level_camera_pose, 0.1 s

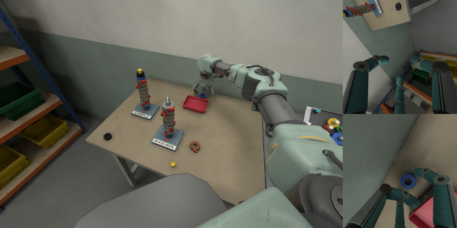R 205 510 713, 16 91 37, -36 40 -84, 60, tips 0 28 102, 37 21 147, -37 22 147. L -500 238 231, 10 70 71, -9 71 -70, 56, tips 0 36 147, 31 -18 146, -31 -18 147. Base. Head -22 45. Camera 550, 0 71 70, 100 0 0
R551628428516591537464540416060t500500500i500500500m500500500 L375559308510570571491571430056t500500500i500500500m500500500 B500500500 E500500

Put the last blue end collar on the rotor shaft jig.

R551631428516591537464541416060t500500499m501500500 Lm501500500 E501500
